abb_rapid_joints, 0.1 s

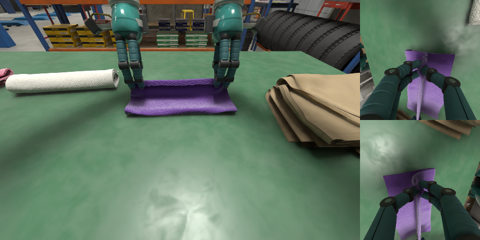R joints 99 27 -105 50 -53 86 30, 507 -101 876, -38 0 -93, -92 -7 38, 0, tips 0 -9 145, 12 5 147, -12 6 145. L joints 95 32 -95 55 -60 87 41, 499 104 877, -38 -5 -92, 92 5 -38, 0, tips 0 10 145, 12 -5 147, -12 -5 147. Torso joints 479. Base. Head 0 43. Camera 191 0 1038, 73 0 -68, 0 -100 0
T_ROB_R: MoveAbsJ [99.0,27.3,-104.7,49.6,-53.1,86.3,30.5], vmax, fine, tool0;
T_ROB_R: g_MoveTo 0.0;
T_ROB_R: Set_thumb [0.0,-9.4,145.0];
T_ROB_R: Set_index [11.5,5.5,146.9];
T_ROB_R: Set_middle [-11.5,6.0,144.9];
T_ROB_L: MoveAbsJ [95.0,31.9,-95.1,55.4,-60.1,87.0,40.7], vmax, fine, tool0;
T_ROB_L: g_MoveTo 0.0;
T_ROB_L: Set_thumb [0.0,10.1,145.3];
T_ROB_L: Set_index [11.5,-5.2,147.1];
T_ROB_L: Set_middle [-11.5,-5.1,146.6];
Set_torso [479.0];
Set_base [0.0,0.0,0.0];
Set_head [0.0,42.9];

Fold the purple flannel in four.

T_ROB_R: MoveAbsJ [97.1,23.3,-104.5,40.9,-52.7,89.7,26.6], vmax, fine, tool0;
T_ROB_R: Set_thumb [0.0,13.3,131.6];
T_ROB_R: Set_index [11.5,-13.8,136.6];
T_ROB_R: Set_middle [-11.5,-9.1,137.5];
T_ROB_L: MoveAbsJ [93.6,28.2,-95.1,47.6,-59.7,89.6,36.9], vmax, fine, tool0;
T_ROB_L: Set_thumb [0.0,-13.3,133.1];
T_ROB_L: Set_index [11.5,13.4,137.5];
T_ROB_L: Set_middle [-11.5,13.2,137.2];
